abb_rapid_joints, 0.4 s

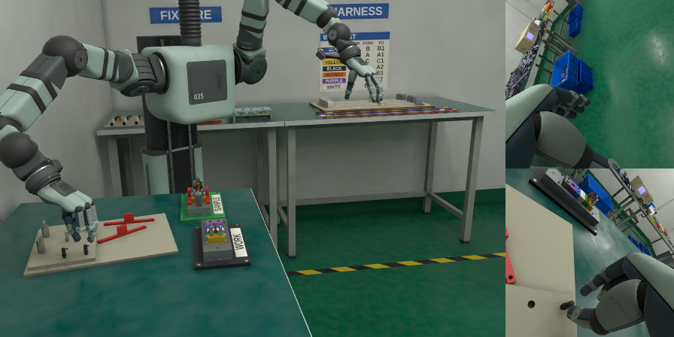R joints 121 52 -35 62 -61 -28 -50, 455 -547 52, 6 5 -100, 85 51 8, 9, tips 13 25 104, 13 54 106, 5 37 63, -8 34 55. L joints 157 -14 -39 120 -40 -6 -5, 481 289 236, 0 0 -100, -100 0 0, 81, tips 13 10 103, 18 -89 104, 3 -89 105, -11 -90 102. Torso joints 686. Base. Camera 1299 -837 416, -73 63 -27, 66 75 -3
T_ROB_R: MoveAbsJ [120.9,52.0,-34.9,61.9,-61.1,-27.7,-50.5], vmax, fine, tool0;
T_ROB_R: g_MoveTo 8.5;
T_ROB_R: Set_thumb [12.8,24.5,104.4];
T_ROB_R: Set_index [13.0,54.2,105.5];
T_ROB_R: Set_middle [5.1,37.1,62.9];
T_ROB_R: Set_ring [-8.2,33.6,55.4];
T_ROB_L: MoveAbsJ [156.9,-14.4,-38.5,120.5,-39.9,-6.3,-5.2], vmax, fine, tool0;
T_ROB_L: g_MoveTo 80.6;
T_ROB_L: Set_thumb [12.6,10.3,103.3];
T_ROB_L: Set_index [17.7,-89.0,104.3];
T_ROB_L: Set_middle [3.4,-89.5,105.3];
T_ROB_L: Set_ring [-10.5,-90.1,102.1];
Set_torso [686.5];
Set_base [0.0,0.0,0.0];

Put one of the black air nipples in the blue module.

T_ROB_R: MoveAbsJ [119.5,52.3,-33.8,61.4,-60.8,-27.4,-50.7], vmax, fine, tool0;
T_ROB_R: Set_thumb [12.9,24.4,104.4];
T_ROB_R: Set_index [12.8,54.0,104.8];
T_ROB_R: Set_middle [5.1,37.0,62.9];
T_ROB_R: Set_ring [-8.2,33.7,54.8];
T_ROB_L: MoveAbsJ [156.9,-14.5,-38.5,120.5,-39.9,-6.3,-5.2], vmax, fine, tool0;
Set_base [0.1,-0.2,0.0];
